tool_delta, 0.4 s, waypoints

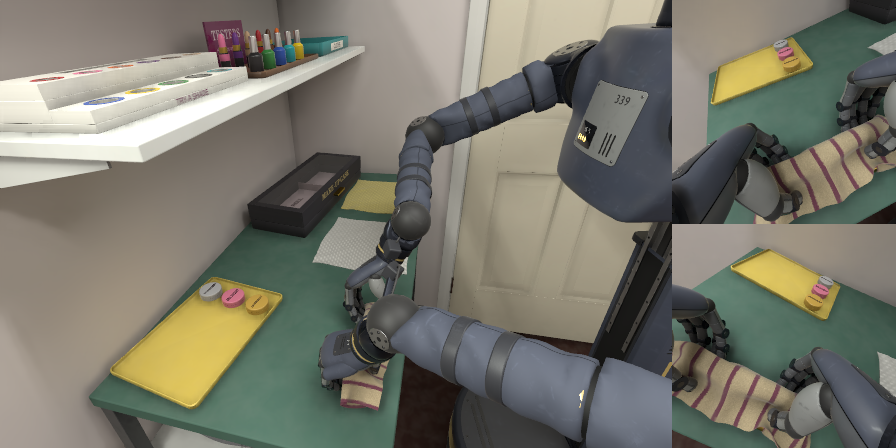R 36 536 536, 9 94 -34, -94 19 28, 27, tips 15 23 125, 21 65 126, 4 66 126, -12 66 122, -27 73 110. L 4 537 423, 22 94 24, 95 -15 -29, 38, tips 15 -16 124, 21 -65 126, 4 -73 126, -12 -63 122, -27 -72 110. Base. Camera 1021, -3 50 87, 100 6 0

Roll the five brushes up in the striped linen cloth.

R501506498498500499478t499508499i500490499m500499500r500491500l500494500 L500494499500500500491t500491499i499506498m500503499r500501499l500508500 B500500500
